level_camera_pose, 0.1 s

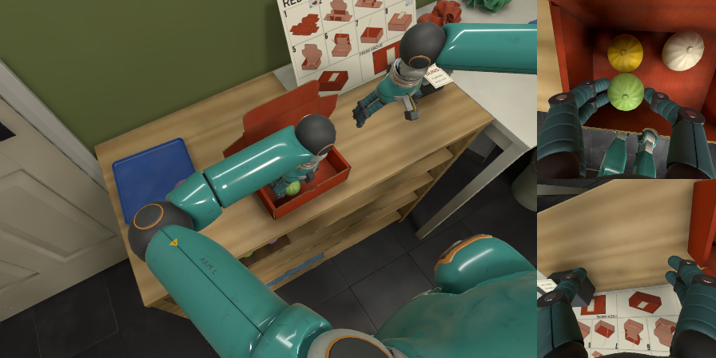R 247 602 506, 3 97 23, -96 9 -25, 112, tips 0 -65 146, 12 64 147, -12 64 146. L 19 683 358, -17 98 10, 85 9 51, 45, tips 0 31 145, 12 -30 146, -12 -31 146. Base. Camera 1531, -4 88 48, 100 5 0
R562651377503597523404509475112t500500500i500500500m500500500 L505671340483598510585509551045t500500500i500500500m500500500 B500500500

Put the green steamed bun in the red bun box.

Rt500500501 L505676340483598511585509551030t500496499i500503499m500504499
